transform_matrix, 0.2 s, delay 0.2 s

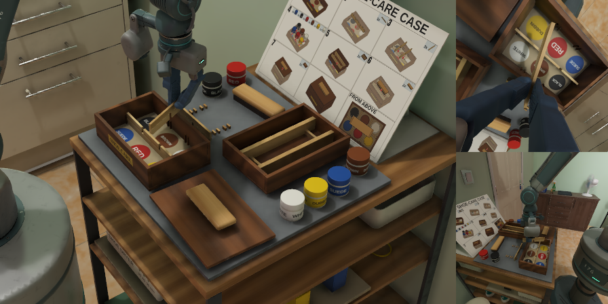R 396 -306 118, 2 3 -100, 47 88 3, 4. Base. Camera -856 -491 1035, 77 5 -64, 7 -100 0
matrix: -0.883 0.470 0.020 0.396 0.470 0.882 0.027 -0.306 -0.004 0.033 -0.999 0.118; gripper: 0.004
base: 0.000 0.000 0.000

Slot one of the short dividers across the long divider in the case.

matrix: -0.643 0.765 0.035 0.365 0.766 0.642 0.026 -0.298 -0.002 0.043 -0.999 0.102; gripper: 0.000
